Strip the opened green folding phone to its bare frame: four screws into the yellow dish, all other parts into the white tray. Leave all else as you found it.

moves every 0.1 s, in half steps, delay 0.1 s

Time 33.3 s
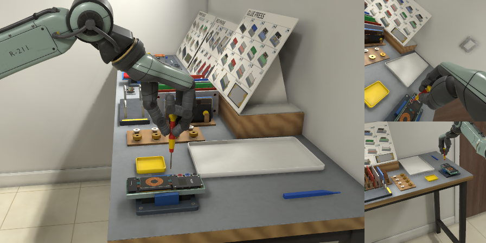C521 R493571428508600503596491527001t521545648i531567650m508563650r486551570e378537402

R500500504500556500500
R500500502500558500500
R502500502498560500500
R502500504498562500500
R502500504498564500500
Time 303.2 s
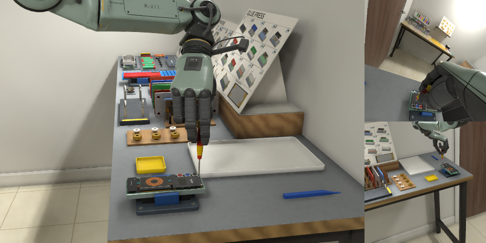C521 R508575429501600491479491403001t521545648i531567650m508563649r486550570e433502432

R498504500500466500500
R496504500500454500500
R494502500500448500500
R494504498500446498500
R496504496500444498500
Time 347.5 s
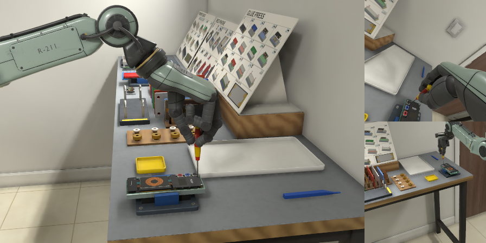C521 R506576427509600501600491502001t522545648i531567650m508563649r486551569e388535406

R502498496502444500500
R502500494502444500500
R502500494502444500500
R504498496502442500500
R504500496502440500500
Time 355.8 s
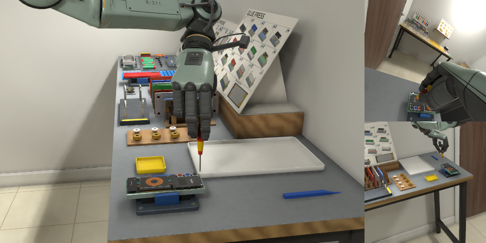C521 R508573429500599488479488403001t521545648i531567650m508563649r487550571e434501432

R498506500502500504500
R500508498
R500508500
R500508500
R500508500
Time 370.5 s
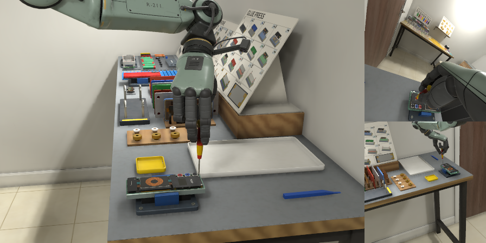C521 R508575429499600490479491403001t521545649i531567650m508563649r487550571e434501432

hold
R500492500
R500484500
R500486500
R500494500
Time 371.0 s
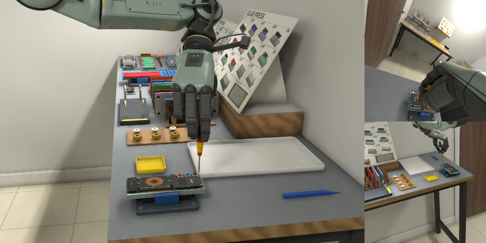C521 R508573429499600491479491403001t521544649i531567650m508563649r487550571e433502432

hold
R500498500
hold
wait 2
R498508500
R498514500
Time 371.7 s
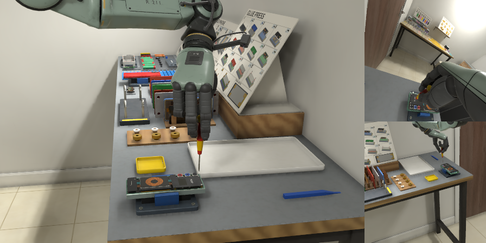C521 R508573429499600491479491403001t521544649i531567650m508563649r487550571e433502432

R500514500
R500510500502500498500
R500506500
hold
Rt501506498
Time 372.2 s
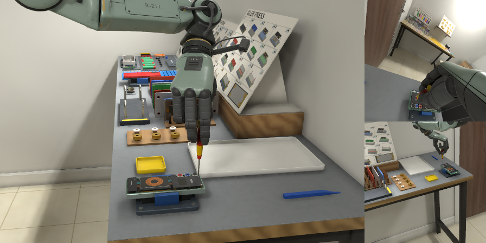C521 R508575429500600491479492403001t521544649i531567650m508563649r487550571e433502431

Rr500500499
Rt501507498i498494498r500501499
Rt501506498r500501498
R498502500500496500500
R498504500500482500500
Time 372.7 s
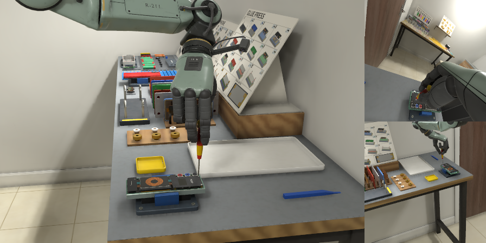C521 R508575429500600491479492403001t521545649i531567650m508563649r487551570e433502431

R498504500500466500500
R496504500500456500500
R494504500500448500500
R494504498500444500500
R494504496498444500500
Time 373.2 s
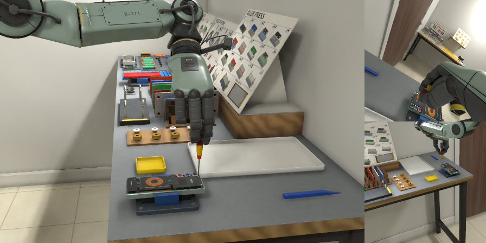C521 R508575429503600492511492401001t522545648i531567650m508563649r487551569e421515428

R494504496498438500500
R494504496500428498500
R494504496500424498500
R494504496500426500500
R496504494500432500500
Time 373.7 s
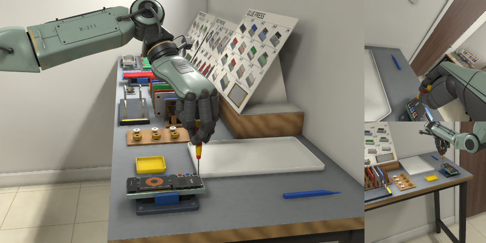C521 R507575428507600494567491426001t522545648i531567650m508563649r487551569e400530417

R498504494502434498500
R498504494502436498500
R498504494500442500500
R498504494500444500500
R500504496502444500500
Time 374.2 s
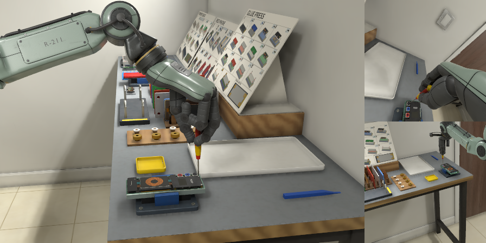C521 R506575427509600499597491478001t522545648i531567650m508563649r487551569e389535408

R500504494502444500500
R500504494502444500500
R500504494500446500500
R502504496500446500500
R502504496502444500500
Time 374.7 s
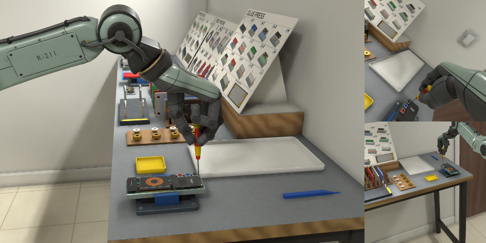C521 R506575426508600504595491530001t522545648i531567650m508563649r487551569e390535403

R502504496502440502500
R504504496500436502500
R504504496500436500500
R504504496502434502500
R504504496500430502500
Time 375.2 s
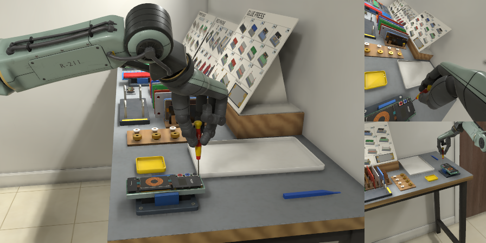C521 R507575426505600507563491577001t522545648i531567650m508563649r487551569e403530398

R506504498500430502500
R506504498500436502500
R504504498500446502500
R502502500500452502500
R502504500500454500500
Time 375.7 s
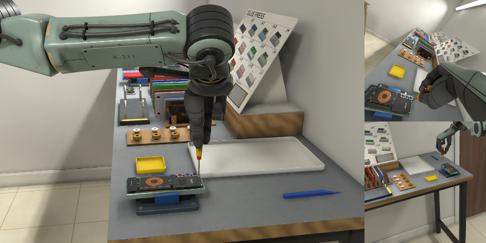C521 R508575425500600509509491599001t522545648i531567650m508563649r487551569e425516396

R504504500500456500500
R502502500500464502500
R502502500500472502500
R502504500498476500500
R502504502498478500500
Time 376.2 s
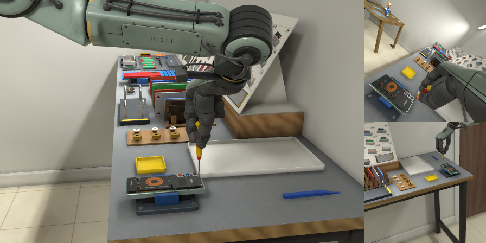C521 R509575425496600508470491595001t522545648i531567650m508563649r487551569e443497397

R500502502500484500500
hold
R502500500500502500500t501505499
R500492500498510500500t501506499
R498490498498520500500
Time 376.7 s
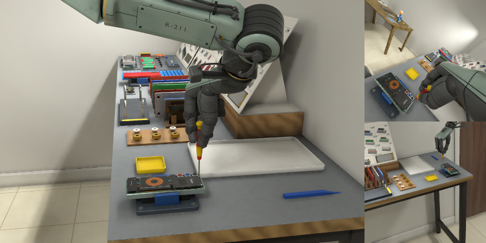C521 R509575426495600508462491592001t521545648i531567650m508563649r487551569e447492397

R496492498500528500500t501505498
R496496500500534500500t501506498
R498498500500536500500
R498498500502534500500
R498498500502538498500
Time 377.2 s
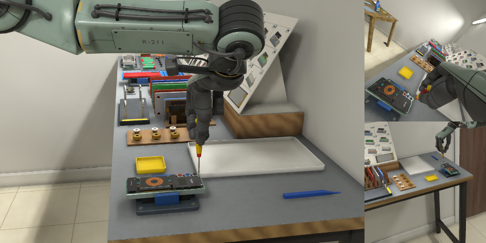C521 R508574425497600508488492599001t522545648i531567651m508563649r487551569e434508396

R496496500500548498500
R494496500500558500500
R494496500500560500500
R494496502500564500500
R496498502500568498500
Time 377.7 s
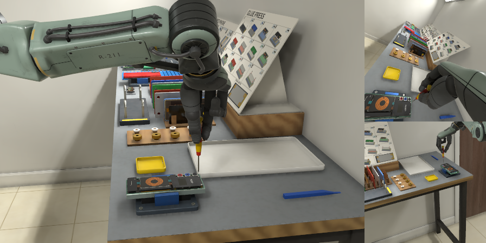C521 R507572425501600509534491594001t522545648i531567651m508563649r487551569e416523396

R496500502500570498500
R496500504500566498500
R496500506500562498500
R496500506498560500500
R498502504498558500500
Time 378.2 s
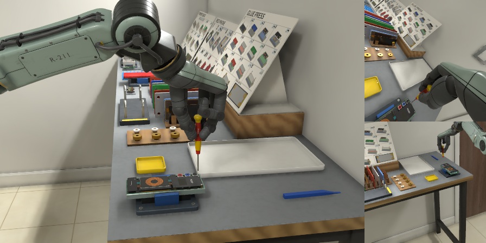C521 R506572426506600507583491554001t522545648i531567651m508563649r487551569e396533400

R500502504498556498500
R500502504498556500500
R500500506498556500500
R500500506498556500500
R500500506498558500500
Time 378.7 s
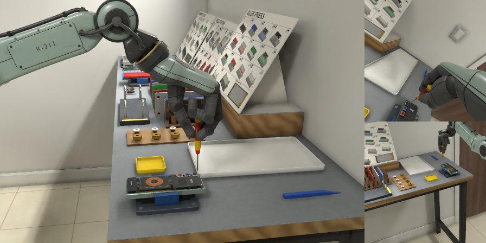C521 R506572427509600503600491503001t522545648i531567651m508563649r487551569e388535405

R502500504498558500500
R502502504498558500500
R502502506498562502500
R502500506498566502500
R504500506498570502500
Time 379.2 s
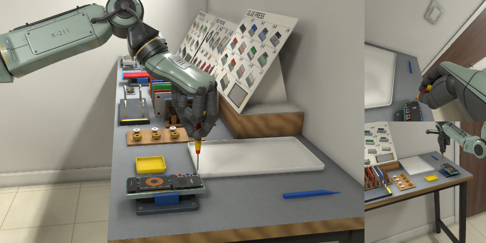C521 R506572428509600498585491449001t522545648i531567651m508563649r487551569e393533412

R504500506498572502500
R504500504498572502500
R506500504498570502500
R506498502498566504500
R504496502500558504500
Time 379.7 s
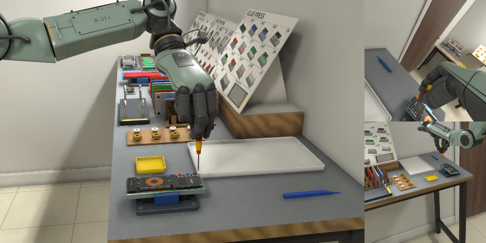C521 R507572428506600493535491407001t522545648i531567651m508563649r487551569e411523423

R504498502500554502500
R502500500500552502500
R502500500500542502500
R502502500500528502500
R500500500500514502500
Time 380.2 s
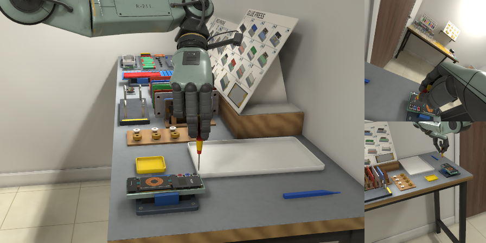C521 R508573429501600491485491401001t522545648i531567651m508563649r487551569e429506430

hold
Rt501505499
Rt501503499i499494498r500500501
hold
Rr500499502
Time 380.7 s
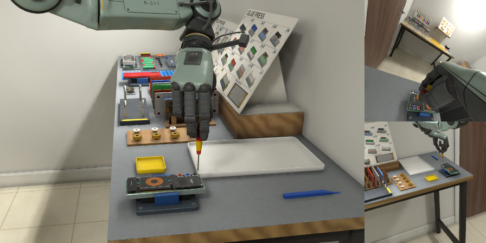C521 R508573429500600491479491403001t522545649i531567651m508563649r487551570e432503431

R502502500
R500504500500502498500
R500506502498502498500
R500508502
R500508500
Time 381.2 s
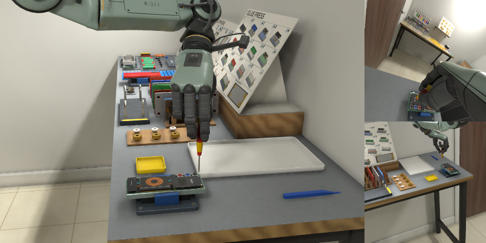C521 R508574429500600490478490403001t522544649i532567650m508563649r487550571e433502432

R500510500
R500508500
hold
hold
hold
R500492500
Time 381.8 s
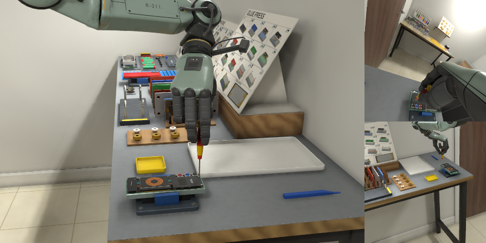C521 R508575429500599490479490403001t522544649i532566650m508563649r487550571e434501432

R500486500
R498486500
R498492500
hold
hold
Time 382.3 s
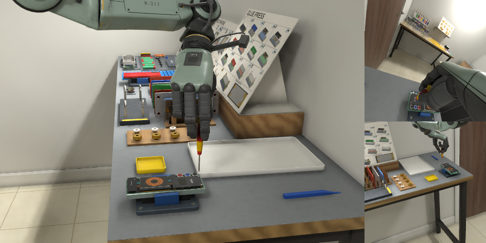C521 R508573429500599490479490403001t522544649i532566650m508563649r487550571e433503432

hold
R500506498
R500512498
R500512500
R500510500
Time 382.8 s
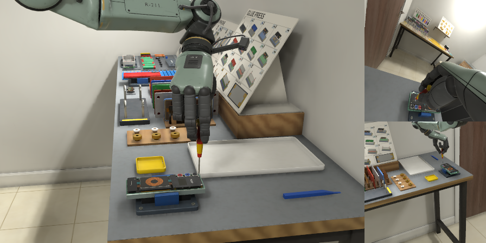C521 R508575429500599490478490403001t522544649i532566650m508563649r487550571e433502432

R500506500
hold
Rt501505498
Rt501505499
hold
Rt501506499i498494498r500500499
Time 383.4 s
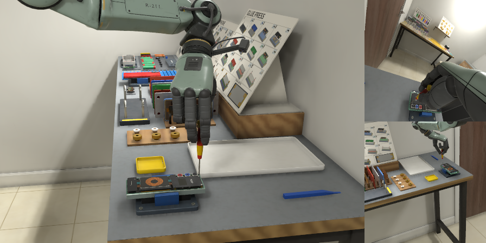C521 R508575429500599490479490403001t522545648i532566650m508563649r487550571e434501432

R500500500r500501499
R500494500t501506498r500501498
R500486500t501505498
R500486500t500504499i499495498r500499500
R500492500r500499501
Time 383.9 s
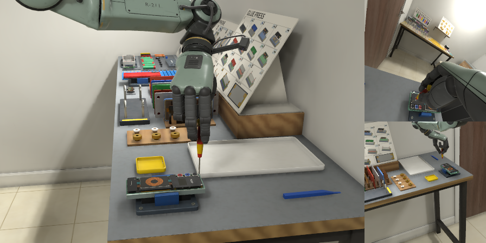C521 R508574429500599490479490403001t522545648i531567651m508563649r487551570e433502432

R500496500r500499502
Rt501504499
hold
hold
R500506500500498502500
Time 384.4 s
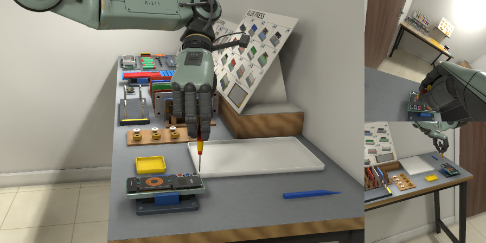C521 R508573429500599490479490403001t521545649i532567650m508563649r487550572e433502432

R500512500502498502500
R500512500
R500510500
hold
hold
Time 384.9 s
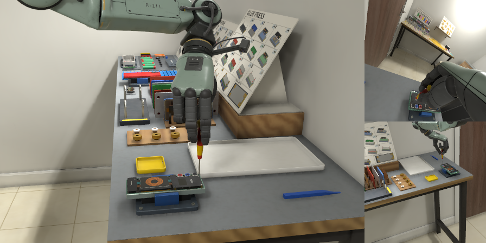C521 R508575429499600491479491403001t521545649i532567650m508563649r487550572e434501432

hold
R500494498
R500486498
R500486500
R500492502
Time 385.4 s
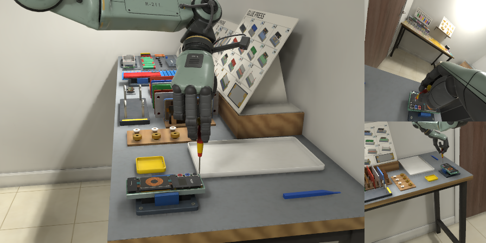C521 R508573429500600491479491403001t521545649i532567650m508563649r487550572e433502431

hold
R500498500
hold
hold
R498506500
R498514500500502502500
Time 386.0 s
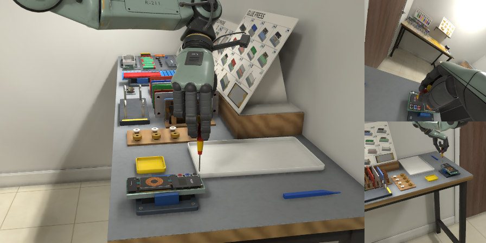C521 R508573429499600491480491403001t521545649i532567650m508563649r487550572e433502431

R500514500
R502510500
hold
hold
Rt501505498i498494498
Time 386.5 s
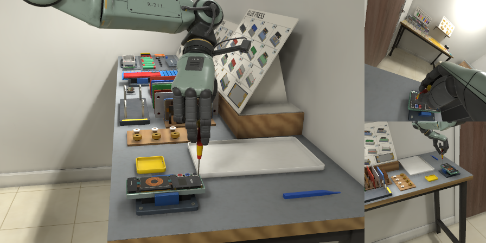C521 R508575429499600491479491403001t521545649i532567650m508563649r487550572e435500432

Rt501506498r500501499
hold
Rr500501498
R500502500500496500500
R498504500500482500500
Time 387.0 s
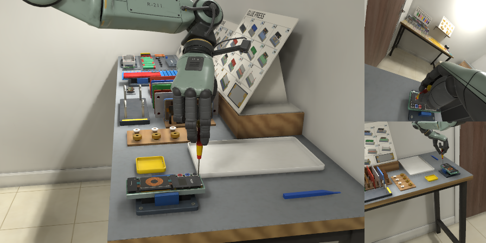C521 R508575429499600491479491403001t521545648i531567650m508563649r487551570e435500432

R496504500500468500500
R494502500500458500500
R494504500500450500500
R494504498500448500500
R496504498500446498500
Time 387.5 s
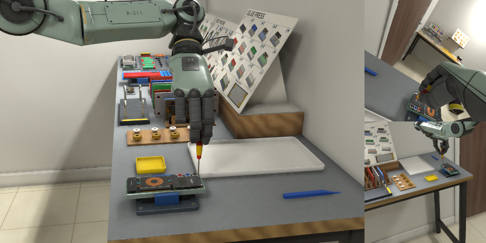C521 R508575429501600491510491401001t521545648i531567650m508563649r487551569e422514428

R496504498500440498500
R494504496500432500500
R492504496500426500500
R494504494500428500500
R494504494500432498500
